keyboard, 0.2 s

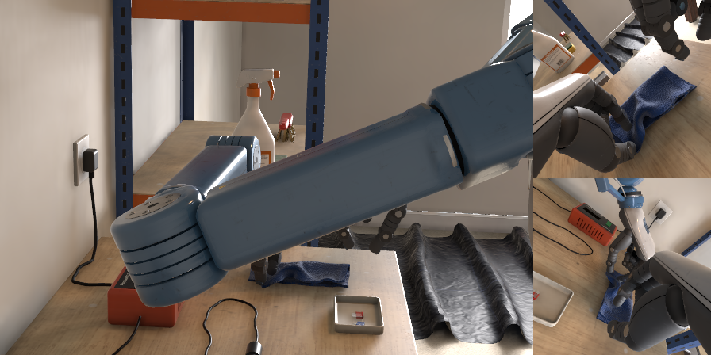R 188 498 1532, -14 99 3, -98 -14 16, 12, tips 22 43 177, 30 90 178, 1 62 106, -15 57 94, -30 56 85. L 12 564 1545, 2 100 6, -26 7 -96, 7, tips 21 -45 177, 30 -86 178, 1 -62 106, -14 -58 94, -30 -55 85. Camera 589, 1 24 97, 100 -3 0

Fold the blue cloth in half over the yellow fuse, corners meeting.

L> f4 w1 x5 thumb 1 -7 -2 index -2 4 -2 middle 4 0 -2 ring 0 -1 -2 little 0 -1 -1
